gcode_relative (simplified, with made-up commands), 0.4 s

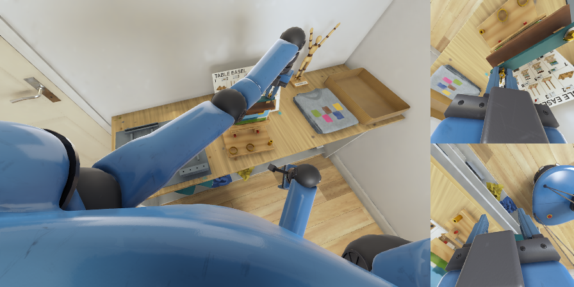R 360 -245 854, 25 -2 -97, -97 2 -25, 66. L 665 -114 1054, 0 0 -100, 34 94 0, 16. Base. Camera 94 14 1558, 47 10 -88, 21 -98 0

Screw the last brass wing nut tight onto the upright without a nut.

T2 G91 G1 X0.3 Y0.0 Z0.5 A0.0 B0.0 C1.0 S41.3
